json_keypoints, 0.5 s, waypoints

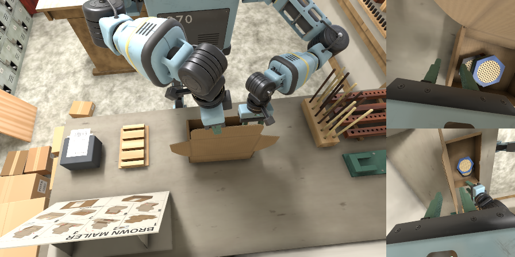R 554 25 326, 0 18 -98, -100 0 0, 40. L 468 186 79, 26 0 -97, 0 -100 0, 44. Base. Camera 838 -39 840, -47 0 -89, 8 100 -4
{"right": {"points": [554.7, 4.4, 443.9, 584.2, 25.5, 325.6, 524.1, 25.4, 325.9]}, "left": {"points": [436.5, 185.3, 194.6, 467.6, 153.5, 78.6, 467.4, 217.8, 78.7]}, "base": [0.0, 0.0, 0.000]}

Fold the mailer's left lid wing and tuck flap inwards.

{"right": {"points": [555.0, 4.3, 443.3, 584.4, 25.3, 325.0, 524.3, 25.3, 325.3]}, "left": {"points": [484.1, 227.8, 258.4, 506.4, 173.8, 146.5, 475.3, 244.4, 133.6]}}
